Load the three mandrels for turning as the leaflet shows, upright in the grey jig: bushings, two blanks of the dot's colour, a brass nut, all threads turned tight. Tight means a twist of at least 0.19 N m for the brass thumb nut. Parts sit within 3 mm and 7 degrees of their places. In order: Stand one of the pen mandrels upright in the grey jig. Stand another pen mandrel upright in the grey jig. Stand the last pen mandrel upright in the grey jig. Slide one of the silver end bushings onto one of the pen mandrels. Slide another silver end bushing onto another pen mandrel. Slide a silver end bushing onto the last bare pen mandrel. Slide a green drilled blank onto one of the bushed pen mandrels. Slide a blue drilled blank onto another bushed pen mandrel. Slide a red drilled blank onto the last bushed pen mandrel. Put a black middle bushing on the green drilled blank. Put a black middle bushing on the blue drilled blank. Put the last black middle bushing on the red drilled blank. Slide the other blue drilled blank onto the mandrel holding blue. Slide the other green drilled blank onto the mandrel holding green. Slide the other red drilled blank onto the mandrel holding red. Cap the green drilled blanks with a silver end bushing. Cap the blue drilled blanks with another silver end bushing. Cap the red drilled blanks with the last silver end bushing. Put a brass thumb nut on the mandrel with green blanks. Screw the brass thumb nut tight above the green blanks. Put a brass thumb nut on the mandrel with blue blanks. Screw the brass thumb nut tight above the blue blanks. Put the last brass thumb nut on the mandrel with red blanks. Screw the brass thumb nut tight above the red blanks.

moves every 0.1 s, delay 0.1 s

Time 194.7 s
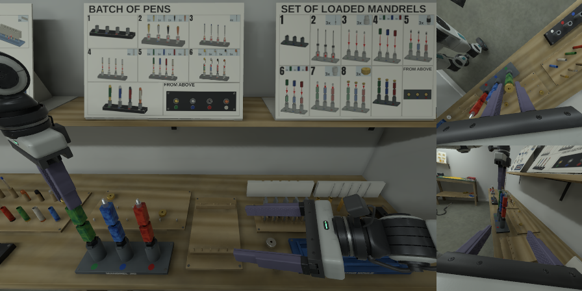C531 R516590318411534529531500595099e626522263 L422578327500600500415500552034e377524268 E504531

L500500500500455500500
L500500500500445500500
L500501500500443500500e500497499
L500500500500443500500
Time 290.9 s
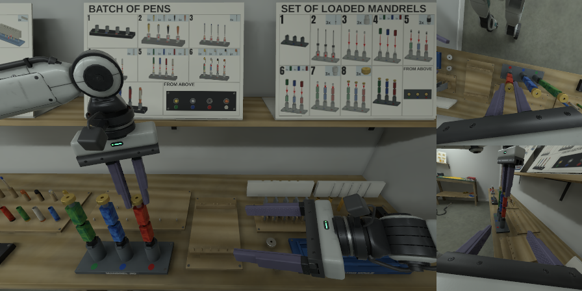C531 R516589318411534529531500595099e626522263 L459579327500600500403500478024e396523288 E504531

L500500500500558500500e500504501
L500500500500557500500
L500500499500558500500
L500500500500545500500e499502500
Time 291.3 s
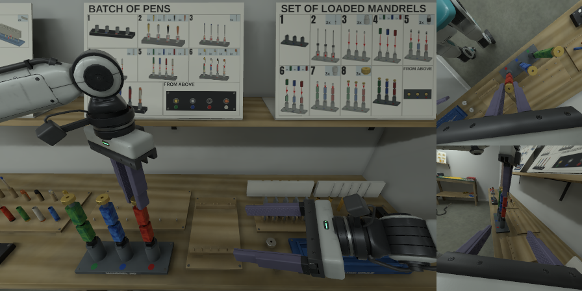C531 R516589318411534529531500595099e626522263 L459579327500600500420500559024e396525289 E504531

L500500500500522500500
hold
hold
L500500500500501500511
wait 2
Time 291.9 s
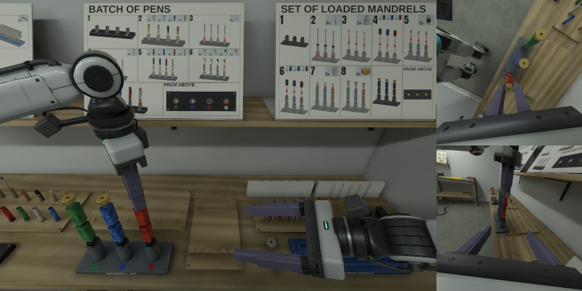C531 R516590318411534529531500595099e626522263 L459579327500600500440500580024e396525289 E504531

hold
hold
hold
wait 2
L500498500
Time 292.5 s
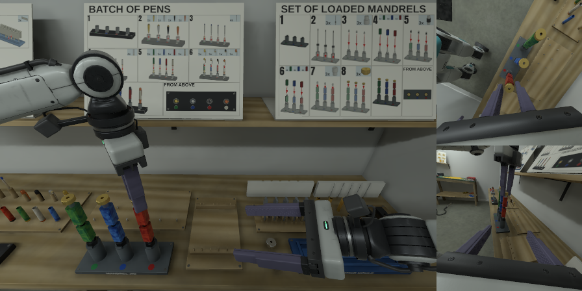C531 R516590318411534529531500595099e626522263 L459579327500600500440500580035e396525289 E504531

L500487500
L500475500500500500540
L498471499500498500540
L494473497500495500540
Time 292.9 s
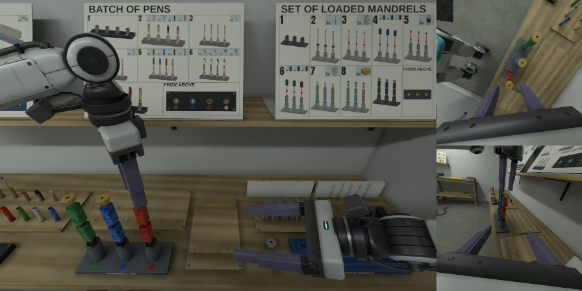C531 R516590318411534529531500595099e626522263 L459572327500600500440500580067e396523289 E504531

L487478495500489500525
L481483494500484500500
L477484492500480500500
L475483492500479500500e486494485
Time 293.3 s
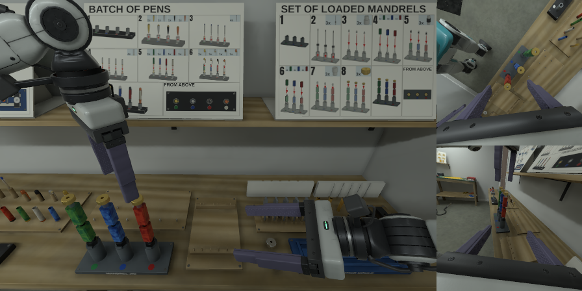C531 R516590318411534529531500595099e626522263 L453563324500600500426500568100e394520286 E504531

L478484492499481500500e488492485
L481487493499484500500e490491486
L486490495500488501500e493491489
L490493497500492501500e495494492
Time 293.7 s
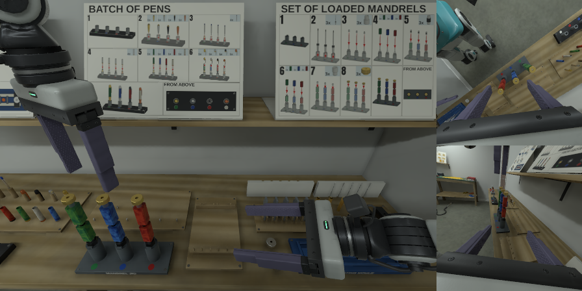C531 R516590318411534529531500595099e626522263 L444556321500600500411500545100e388517280 E504531

L495496498500496500500e498496496
hold
L500500500
hold
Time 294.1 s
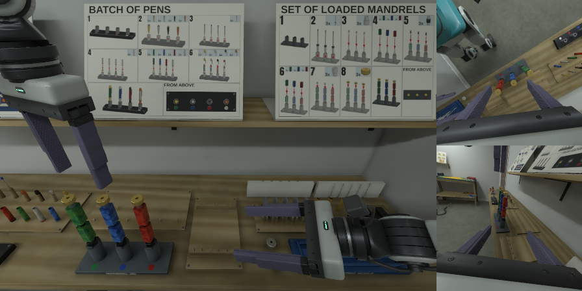C531 R516590318411534529531500595099e626523263 L442555320500600500408500540100e387515277 E504531

hold
hold
hold
hold
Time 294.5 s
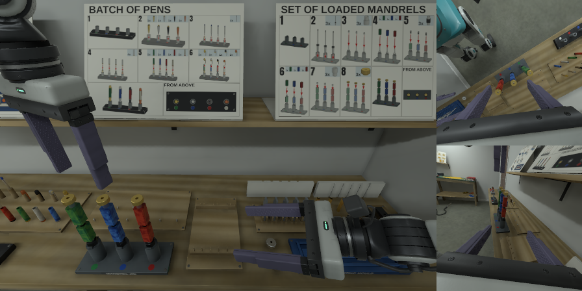C531 R516590318411534529531500595099e626523263 L442555321500600500409500540100e387515277 E504531

hold
hold
hold
hold
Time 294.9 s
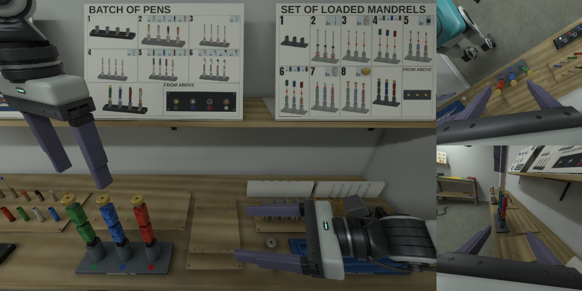C531 R516590318411534529531500595099e626523263 L442555321500600500409500540100e387515277 E504531

done
